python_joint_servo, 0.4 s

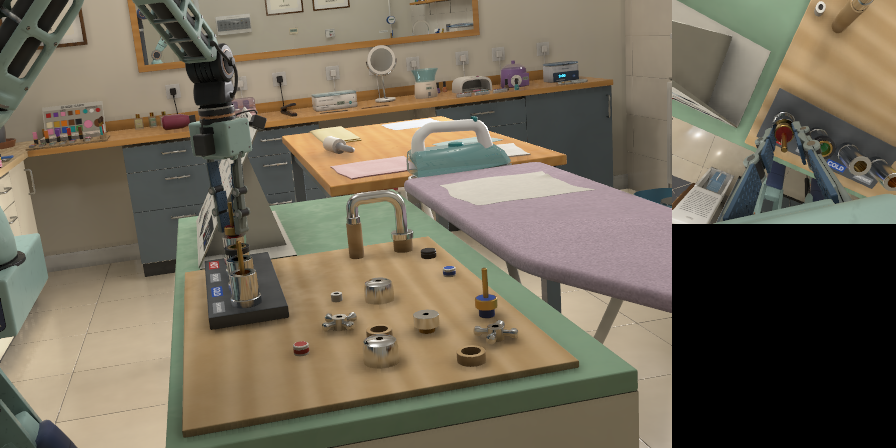R joints 6 36 52 109 -36 53 22, 412 256 110, 0 0 -100, 66 -75 0, 31. Torso joints 377. Base. Camera 365 -1171 436, 16 96 -24, 98 -19 -10
arm.servo_j([0.108, 0.632, 0.907, 1.902, -0.630, 0.920, 0.388])
arm.gripper.move(0.031)
torso.move(0.377)
base.move(0.000, 0.000, 0.000)

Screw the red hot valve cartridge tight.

arm.servo_j([-0.019, 0.555, 0.717, 1.902, -0.469, 0.859, 1.091])
arm.gripper.move(0.021)
